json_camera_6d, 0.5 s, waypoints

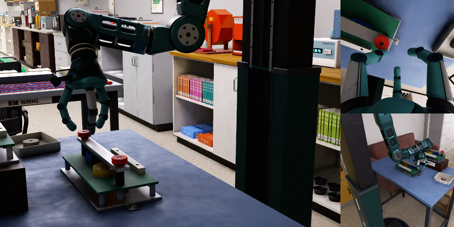R -195 28 1125, 1 98 22, -38 -20 90, 53, tips 0 -33 152, 31 18 152, -31 18 152. Base. Camera 1202, -1 -98 -21
{"arm": {"position": [-0.195, 0.028, 1.125], "rotation": [-0.926, 0.088, -0.366, -0.377, -0.200, 0.905], "gripper": 0.053, "thumb": [0.000, -0.033, 0.152], "index": [0.031, 0.018, 0.152], "middle": [-0.031, 0.018, 0.152]}, "base": [0.000, 0.000, 0.000]}

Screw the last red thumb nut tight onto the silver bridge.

{"arm": {"position": [-0.191, 0.030, 1.116], "rotation": [-0.925, 0.094, -0.367, -0.379, -0.197, 0.904], "gripper": 0.057, "thumb": [0.000, -0.040, 0.153], "index": [0.031, 0.018, 0.152], "middle": [-0.031, 0.018, 0.152]}, "base": [0.000, 0.000, 0.000]}
